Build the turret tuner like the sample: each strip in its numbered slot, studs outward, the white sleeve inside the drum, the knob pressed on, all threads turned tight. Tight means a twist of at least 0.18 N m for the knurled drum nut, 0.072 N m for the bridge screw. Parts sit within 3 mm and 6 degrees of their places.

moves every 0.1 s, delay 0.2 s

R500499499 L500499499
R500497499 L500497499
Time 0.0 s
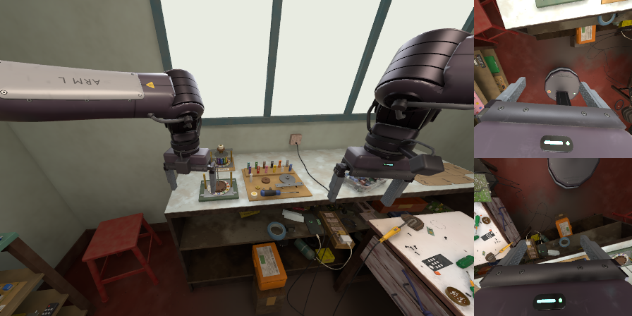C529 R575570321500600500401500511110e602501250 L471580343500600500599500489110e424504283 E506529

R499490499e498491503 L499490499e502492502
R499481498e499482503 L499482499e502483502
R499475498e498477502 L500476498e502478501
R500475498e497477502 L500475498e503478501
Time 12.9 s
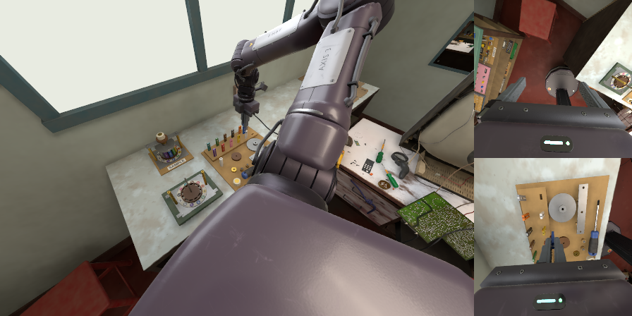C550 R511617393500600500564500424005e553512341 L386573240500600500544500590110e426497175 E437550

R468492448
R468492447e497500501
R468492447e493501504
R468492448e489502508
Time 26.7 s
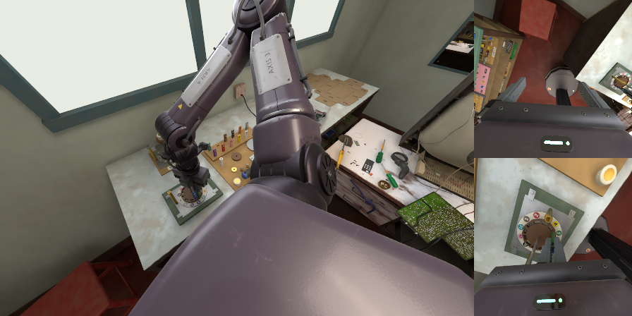C550 R467636324500600499594499466005e517517350 L386573241500600500544500590110e426497176 E437550

hold
R501498499
R501494499
R501488499
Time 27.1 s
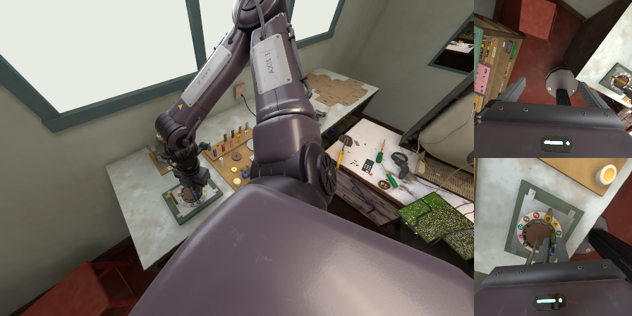C550 R467636324500600499594500466013e517517350 L386573240500600500544500590110e426497176 E437550

R500476499
R501465501
R505462507500501500500
R510467515500502500509
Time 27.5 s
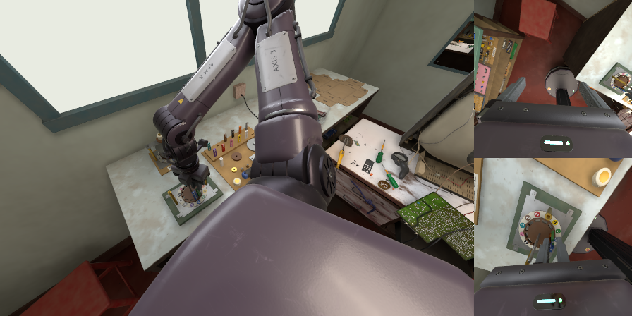C550 R467633324500600499594499466013e520514349 L386573240500600500544500590110e427497175 E437550

R515480527500504500500
R521493538501507500500
R525504546501509500500
R527509550500510500500e530517501
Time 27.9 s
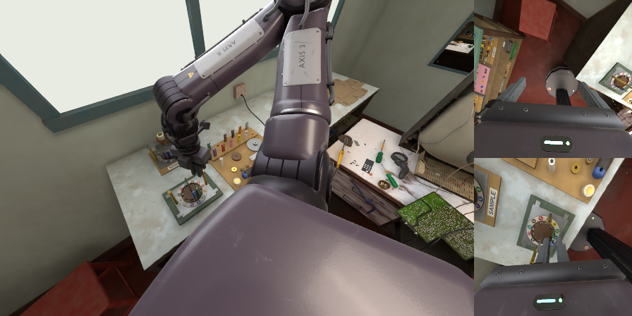C550 R471618331500600499593500463014e535513348 L386573241500600500544500590110e426497176 E437550

R528511552500510500500e524512498
R529511552501510499500e517507497
R529511551501511499500e510503497
R528510551501511500500
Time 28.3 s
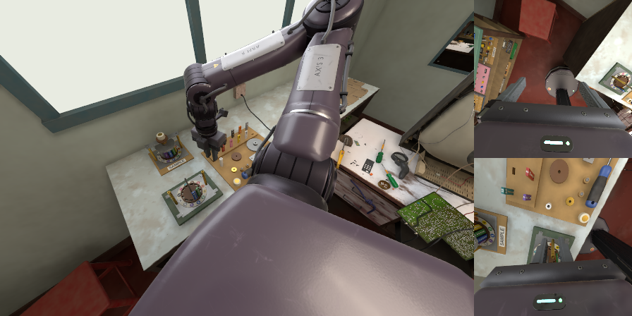C550 R481621352499600499587500450022e550520348 L386573240500600500544500590110e426497175 E437550

R528510552501511500500
R528510551501511500500
R528511549501511499500
R526511546501510499500
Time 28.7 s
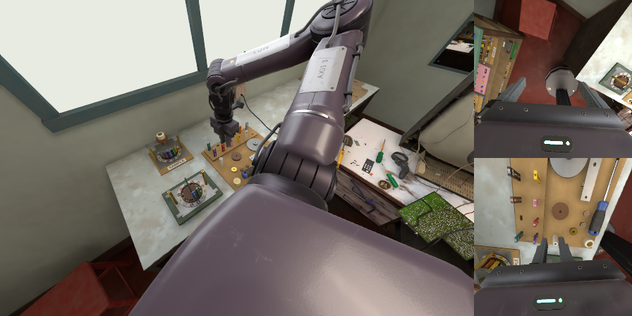C550 R493625376499600499577500436022e554522347 L386573240500600500544500590110e426497176 E437550

R521511538501509500500
R516511528501507500500
R510508515
R505505505501501500500
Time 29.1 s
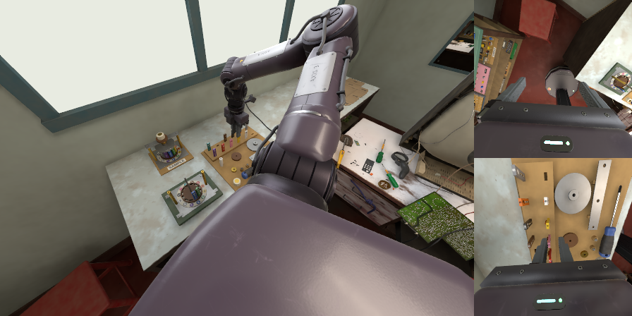C550 R503630394500600499568499426022e552527349 L386573240500600500544500590110e426497175 E437550

hold
R500500499
hold
R501499498
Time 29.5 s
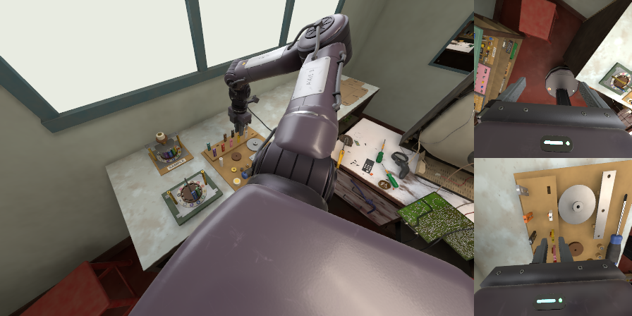C550 R506634400500600500564500423022e552529350 L386573240500600500544500590110e426497175 E437550

hold
hold
hold
hold
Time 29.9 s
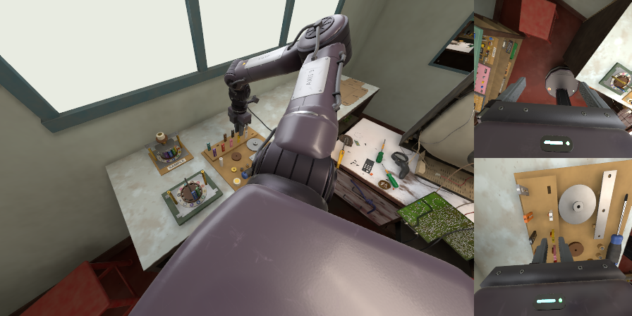C550 R506634400500600500564500423022e552529351 L386573240500600500544500590110e426497175 E437550

R500498498
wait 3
R501501498
R501504498
R502508499
R502510499
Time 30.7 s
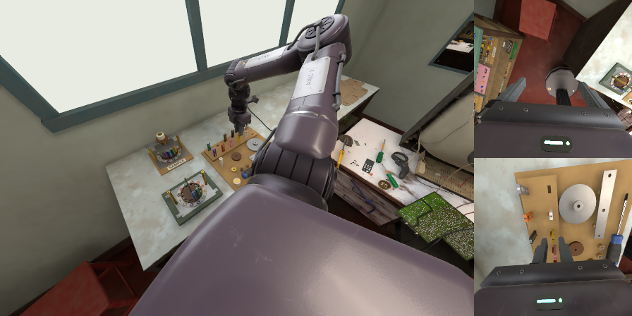C550 R506634400500600500564500423022e552529351 L386573240500600500544500590110e426497175 E437550

R502509499e496505503
R502506499500499500500
hold
R500500498500500500478
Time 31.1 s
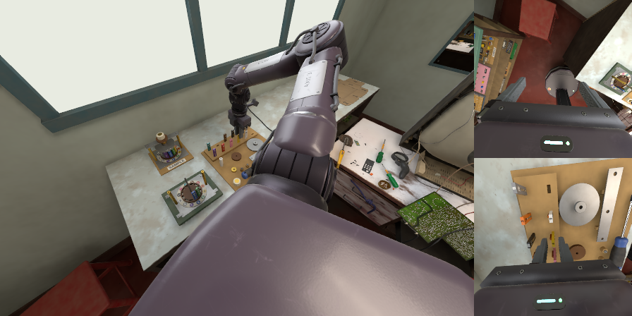C550 R506639400500600500564500423022e551532352 L386573240500600500544500590110e426497175 E437550

hold
hold
hold
hold
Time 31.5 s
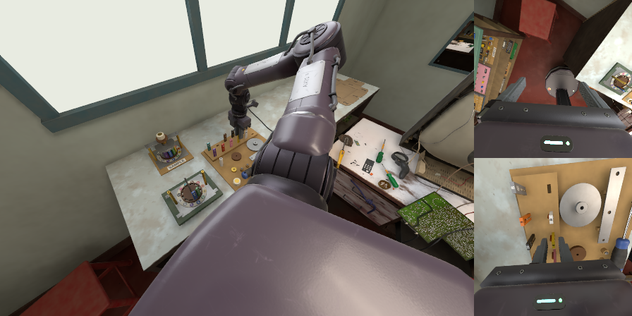C550 R506639401500600500565500424022e550532352 L386573240500600500544500590110e426497175 E437550

hold
hold
R501496498
R501492498
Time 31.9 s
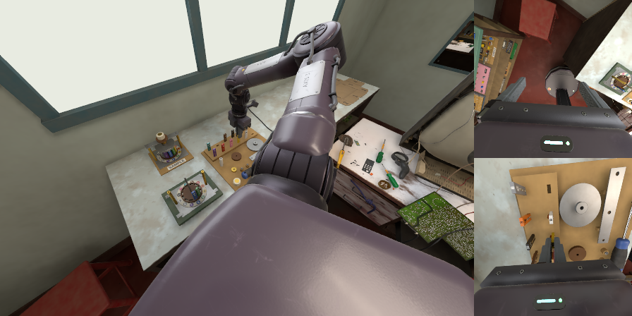C550 R506640401500600500565500424005e550532352 L386573240500600500544500590110e426497175 E437550

R501482498
R501471497501499500500
R498462491501497500500
R493460483500494500500
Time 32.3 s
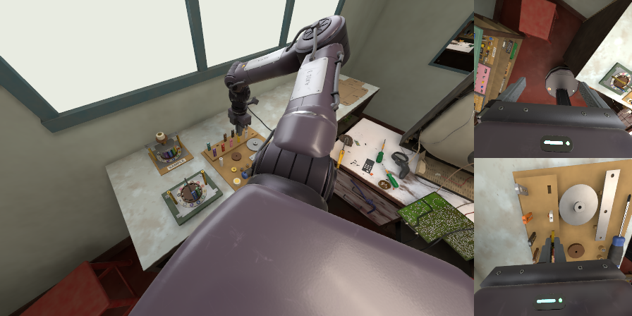C550 R506634400500600500565500424005e551530351 L386573240500600500544500590110e426497175 E437550

R485466470499489500500
R478476458499483500500
R473483450500480500500
R471487446500478500500e498488494
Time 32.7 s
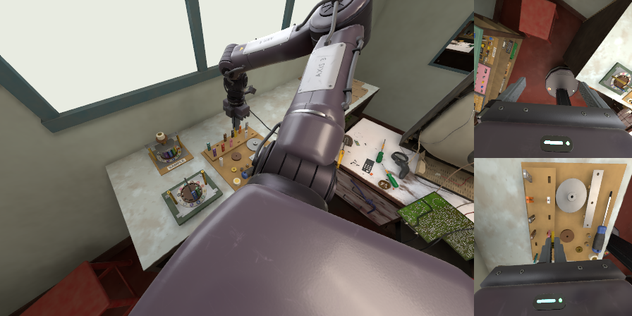C550 R501619391500600500574500433005e553520346 L386573240500600500544500590110e426497175 E437550

R470488444500477500500e494490497
R470489443499477500500e491493500
R470489444499477500500e486494502
R470489444499477501500e481492502
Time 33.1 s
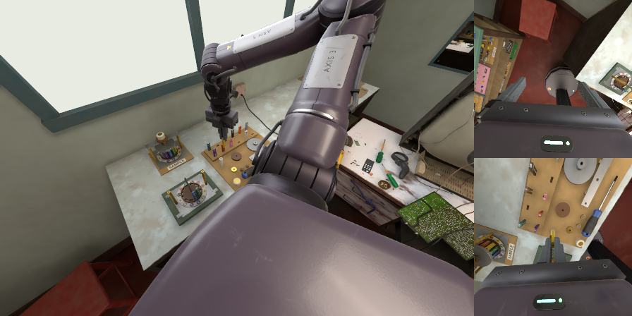C550 R489614368500600501592500461005e553514343 L386573240500600500544500590110e426497176 E437550

R469489444499478501500
R470491445499478500500
R474497451499480500500
R478506459499484501500
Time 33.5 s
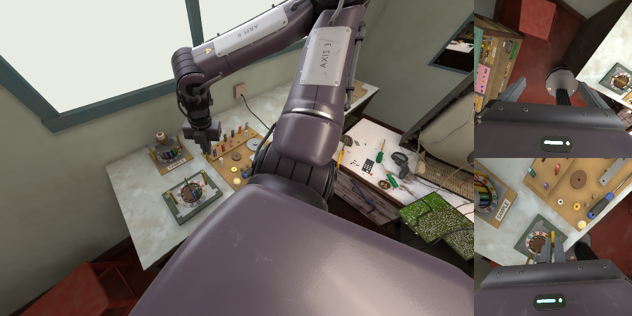C550 R475609344500600500600500495005e546510343 L386573241500600500544500590110e426497176 E437550

R485519473499490501500
R492531486500495501500
R497537494
R499537498
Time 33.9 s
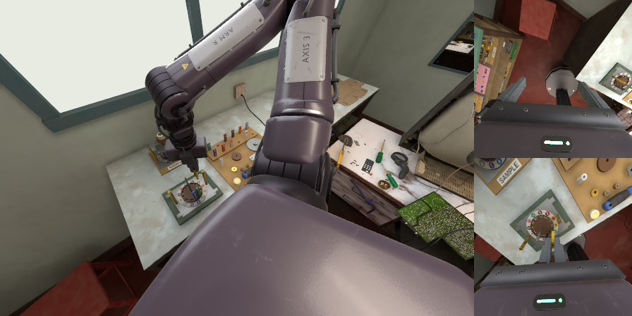C550 R468613330501600500599499515005e533506344 L386573241500600500544500590110e427497176 E437550

R500530500
R501522500
R501513499
R501506499500499500500
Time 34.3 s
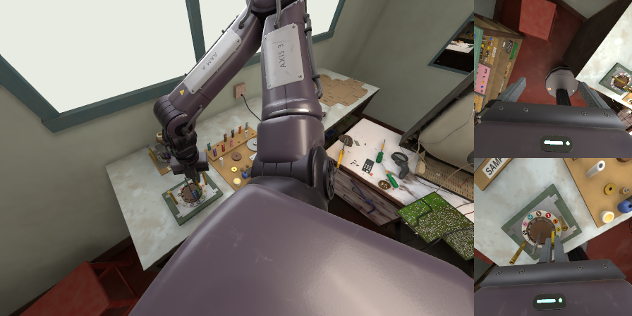C550 R467630329500600500599500517005e523511347 L386573240500600500544500590110e427497175 E437550

hold
R501499499500500500500
hold
hold
hold
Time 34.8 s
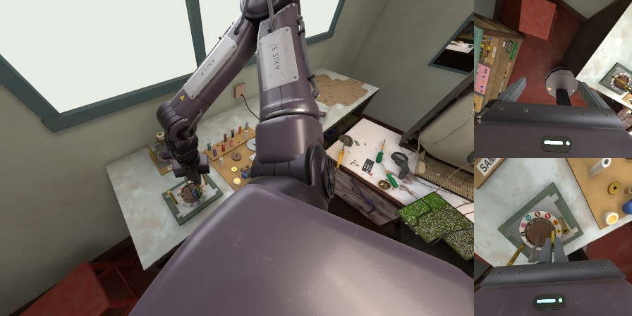C550 R467632329500600500599500517005e520513348 L386573240500600500544500590110e427497176 E437550

hold
R500500500
R501500500
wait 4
R500500498
R501502498
R501503499
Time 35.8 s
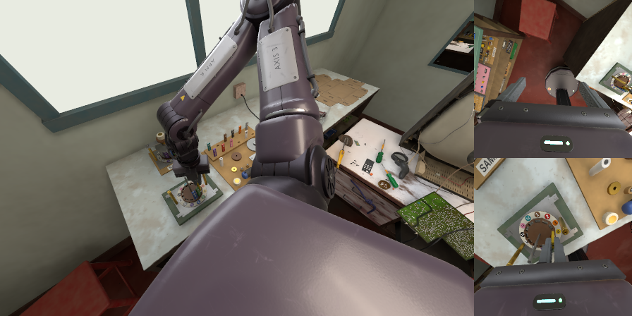C550 R467633329500600500599500517005e520513348 L386573240500600500544500590110e427497176 E437550

R501504499
R501504499
R501504499
R501504499
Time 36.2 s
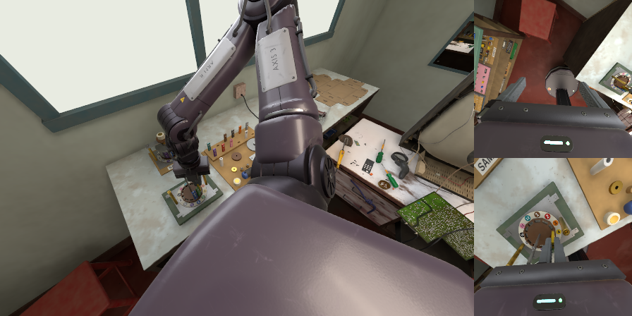C550 R467634328500600500599500517005e519514348 L386573241500600500544500590110e427497176 E437550

R500503499
hold
R501500499
hold
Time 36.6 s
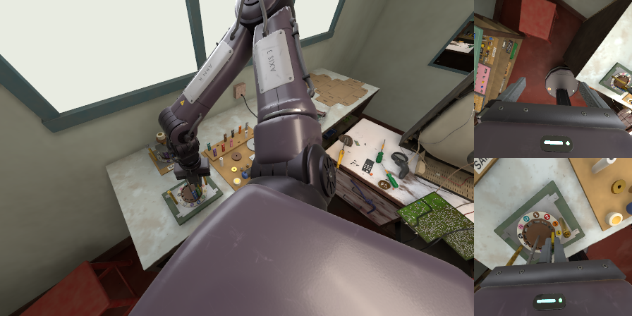C550 R467636328500600500599500517005e518515349 L386573240500600500544500590110e427497176 E437550

hold
R501500499500500500510
R501500499500500500508
hold
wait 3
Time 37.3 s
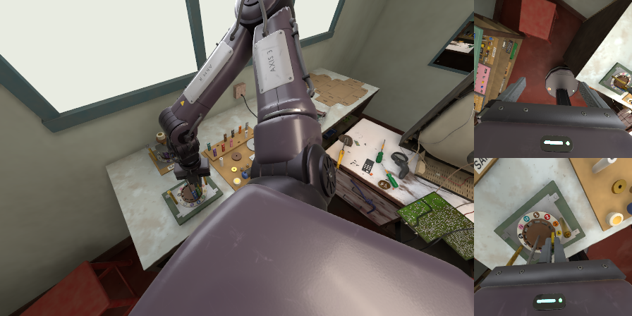C550 R467636328500600500599500517007e518515349 L386573241500600500544500590110e427497176 E437550

R500496499
R501490499
R501479499
R501466500
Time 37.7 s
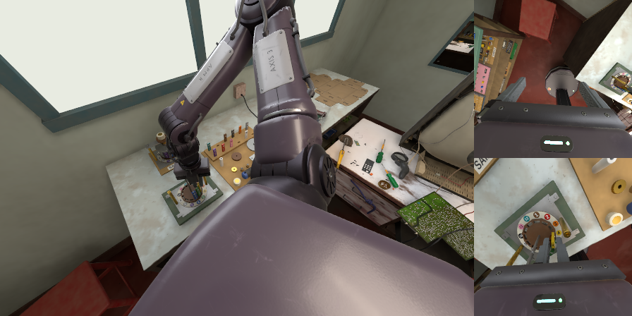C550 R467635328500600500599500517013e518515349 L386573240500600500544500590110e427497176 E437550

R504460506500501500500
R508463515500504500500
R514475528500508500509
R520490542500511500500e529505499
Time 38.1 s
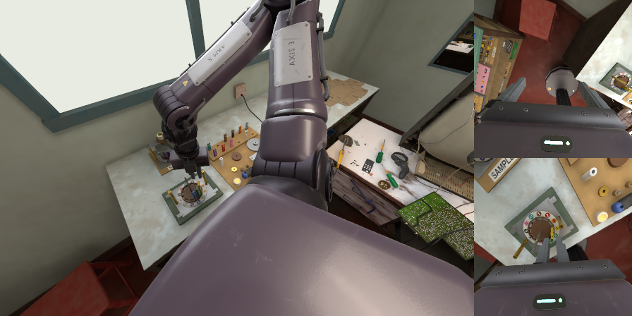C550 R468621331499600500599501516013e528510346 L386573240500600500544500590110e427497176 E437550

R524502551500515499500
R527508555500518499500
R528511557501520500500
R528511557501520500500
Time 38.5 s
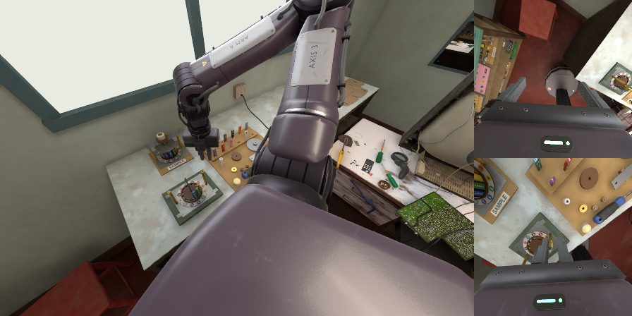C550 R475618347500600499600500500017e542512346 L386573241500600500544500590110e426497176 E437550

R528510557501520500500
R528509557501521499500e500508504
R528510557501521499500e495509506
R527510557501521500500e493513509
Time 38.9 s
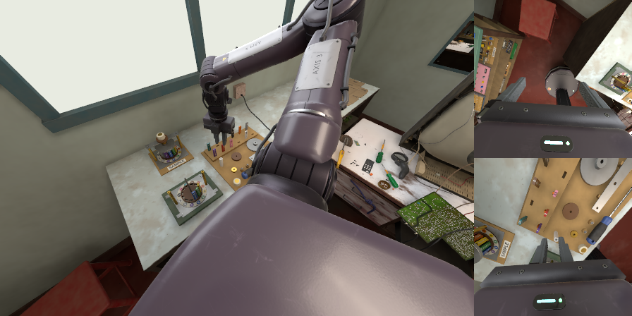C550 R488623375499600499594500466022e549518347 L386573240500600500544500590110e426497175 E437550

R527510557501521500500
R528510556501520500500
R525511551501518500500
R520511541501515500500
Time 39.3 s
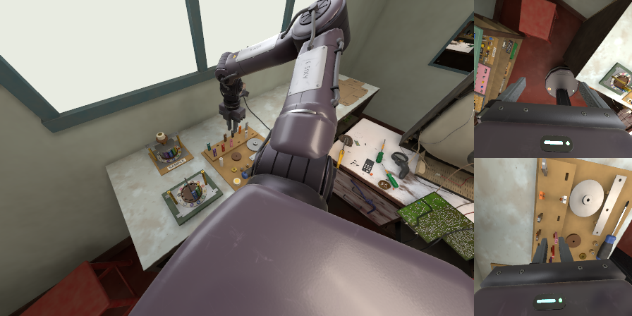C550 R500628401500600499579500439022e547523350 L386573240500600500544500590110e426497175 E437550

R514510528501511500500
R508508514501506500500
R503504505
R501501500501501500500
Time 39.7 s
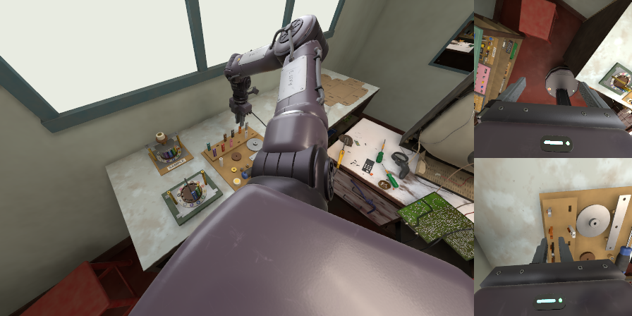C550 R508633417500600500565500424022e540530354 L386573240500600500544500590110e426497175 E437550

hold
R501498498500500500500
hold
hold
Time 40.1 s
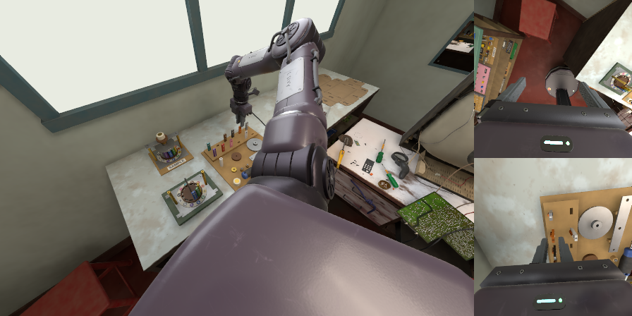C550 R508634418500600500564500423022e539531355 L386573240500600500544500590110e426497175 E437550

R500501498
R501504498
R502508499
R502510499
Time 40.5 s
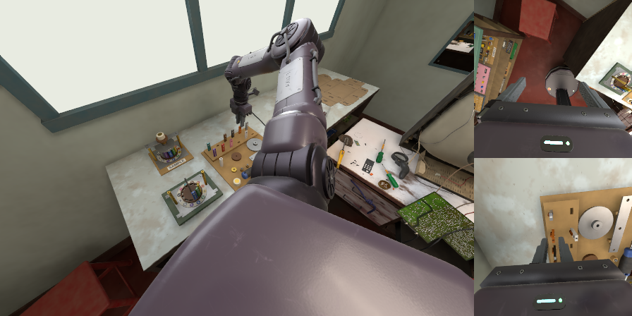C550 R508635418500600500564500423022e539532355 L386573240500600500544500590110e426497175 E437550

R501508499500499500500
R501505498
R500502498
R500500498501500500478
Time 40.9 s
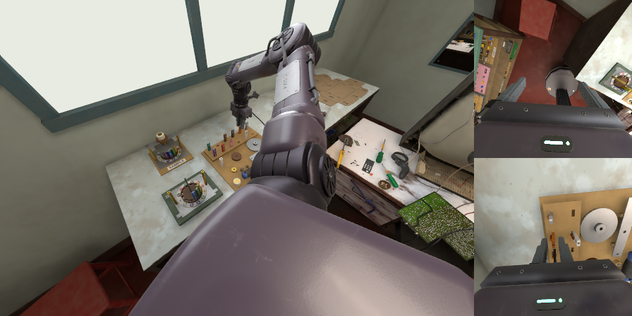C550 R508639418500600500565500424022e538534356 L386573240500600500544500590110e426497175 E437550

hold
hold
hold
hold
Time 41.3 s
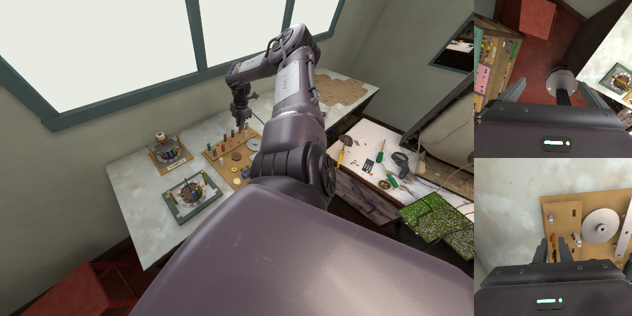C550 R508640418500600500565500424022e538534356 L386573240500600500544500590110e426497175 E437550

hold
hold
hold
R501498498
R501496498
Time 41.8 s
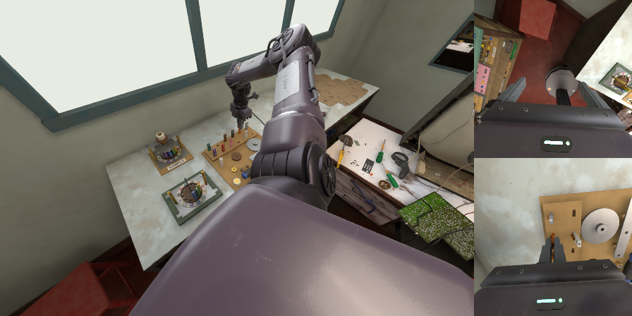C550 R508640418500600500565500424005e538534356 L386573240500600500544500590110e426497175 E437550

R501492498
R501482498
R500472497
R497463492500497500500
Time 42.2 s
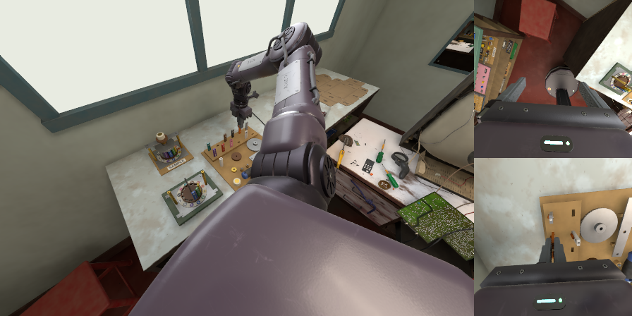C550 R508638418500600500565500424005e538533355 L386573240500600500544500590110e426497175 E437550

R494460483500492499500
R487467470500485499500
R480476458499479500500
R476484450499475500500
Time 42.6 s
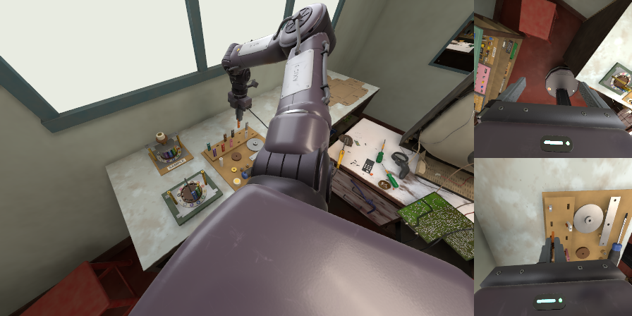C550 R506623414500600501571500430005e542526352 L386573240500600500544500590110e426497175 E437550

R474489444500472500500e506481488
R473491443500471500500
R472491443499470500500
R471491443499470500500
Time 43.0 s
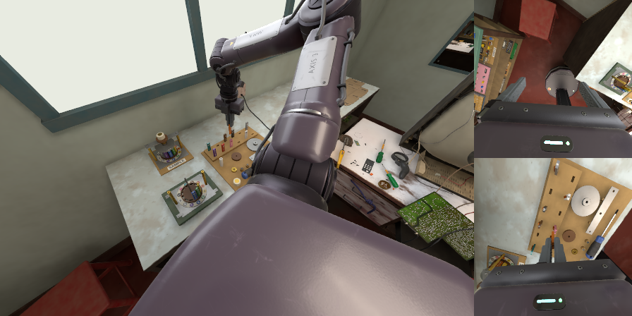C550 R495616392501600501593500462005e547517347 L386573240500600500544500590110e426497175 E437550

R471491443499471501500
R472491443499471501500
R472491442499471500500
R472491443500471500500e477486496
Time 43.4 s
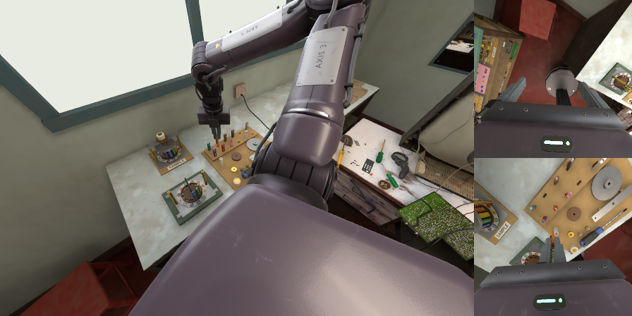C550 R482613367500600500600500506005e547511343 L386573240500600500544500590110e426497176 E437550

R472492444500471501500e474485495
R475498449499474501500
R479506458499479500500e471499504
R485519472499486500500e473511512
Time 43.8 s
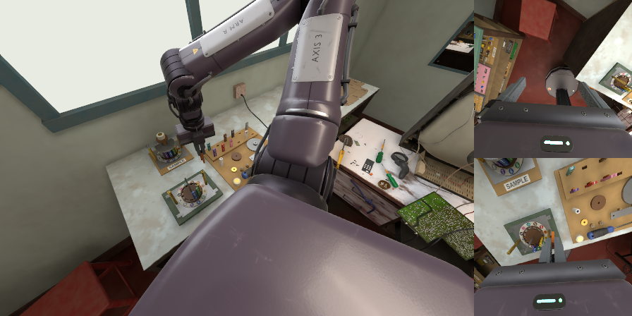C550 R470610343500600501588499548005e539505341 L386573241500600500544500590110e426497176 E437550

R492530485499492501500
R497536494
R500536498
R501529499
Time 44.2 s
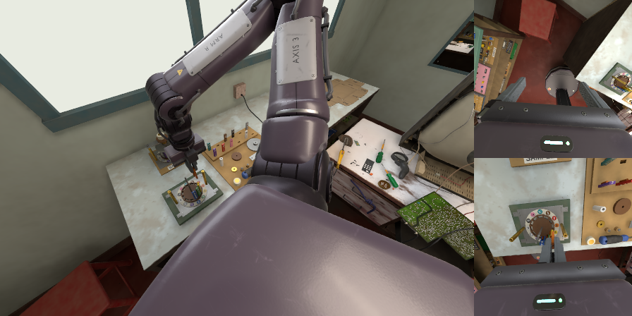C550 R465617333500600500577500564005e528507344 L386573241500600500544500590110e427497176 E437550

R500521499
R500512499
R501506499
hold
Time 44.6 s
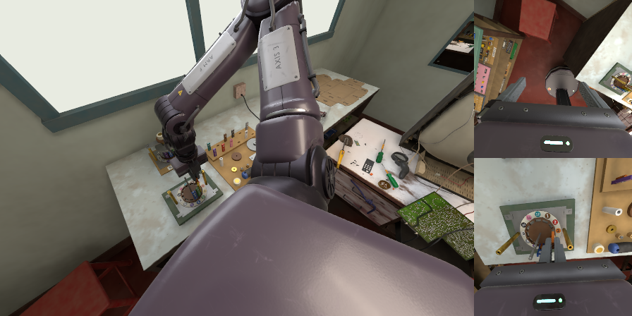C550 R465631333500600500577500564005e521512347 L386573240500600500544500590110e427496175 E437550

hold
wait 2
R500500499
R500501499
R501503499
